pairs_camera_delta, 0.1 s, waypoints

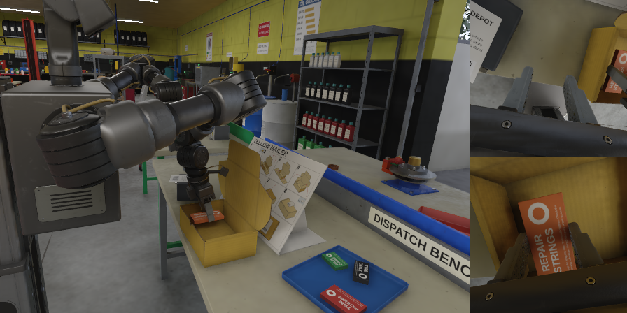R -90 188 998, 18 91 38, 43 27 -86, 50. L -180 44 1143, 23 96 17, 40 7 -92, 40. Base. Camera 1327, 5 -96 -28

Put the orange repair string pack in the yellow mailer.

R: position x=-2 y=+40 z=+11 rotation rx=+0.2 ry=+0.0 rz=-0.1 grip=-2 | L: position x=+0 y=+0 z=-1 rotation rx=+0.0 ry=+0.0 rz=-0.1 | base forward=+0 left=+0 turn_left=+0.0
